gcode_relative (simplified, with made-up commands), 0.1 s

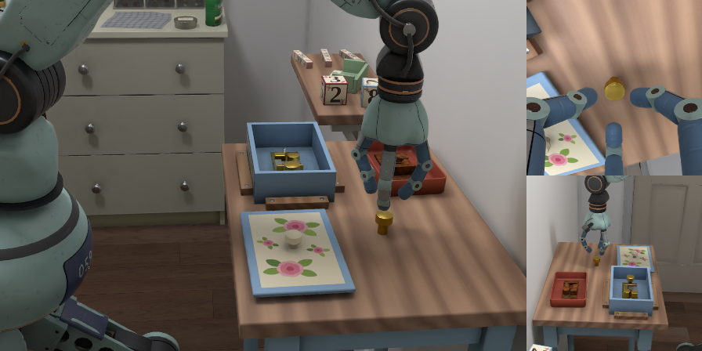R 513 -63 71, 0 -1 -100, 71 -71 1, 38, tips 0 -27 146, 23 13 146, -24 13 146. Base. Camera 346 -911 541, -1 88 -47, 100 3 2

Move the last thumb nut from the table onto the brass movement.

G91 G1 X0.0 Y-0.1 Z-2.4 A0.0 B0.0 C0.0 S37.5
